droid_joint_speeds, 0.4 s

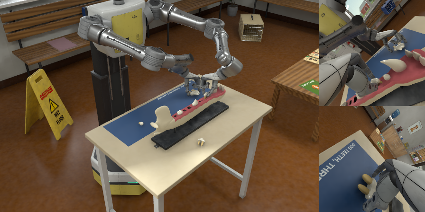R joints 81 -2 -97 84 -141 46 -142, 412 266 22, 30 -7 -95, 13 99 -4, 53, tips 11 4 134, 16 99 136, 7 47 80, -10 44 71. L joints 72 38 -68 73 122 -100 -126, 606 134 156, -6 -23 -97, 99 12 -9, 4, tips 16 -34 134, 17 -61 136, 7 -49 68, -11 -46 60. Torso joints 805. Base. Camera 1480 -1031 1064, -60 56 -57, 69 72 -1

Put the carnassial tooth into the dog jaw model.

[0.00, 0.00, -0.01, -0.01, 0.00, -0.01, 0.00, 0.59, 0.002, 0.012, 0.000, 0.000, -0.013, 0.000, 0.000, 0.000, 0.000, 0.000, 0.000, 0.000, -0.01, -0.03, -0.07, -0.04, 0.00, 0.05, -0.06, 1.00, 0.000, -0.002, 0.001, 0.000, 0.000, 0.000, 0.000, 0.000, 0.000, 0.000, 0.000, 0.000, -0.001, 0.000, 0.000, 0.000]
